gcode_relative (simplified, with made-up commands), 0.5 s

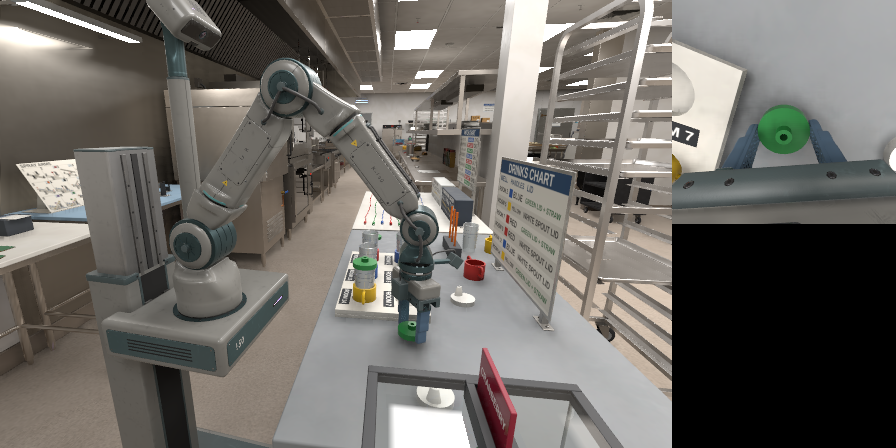R 528 18 24, -1 1 -100, 55 -83 -1, 58. Base. Camera 537 -639 422, -25 93 -26, 97 25 0

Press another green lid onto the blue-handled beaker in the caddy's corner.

G91 G1 X-8.1 Y84.2 Z56.2 A0.0 B0.0 C0.0 S47.2
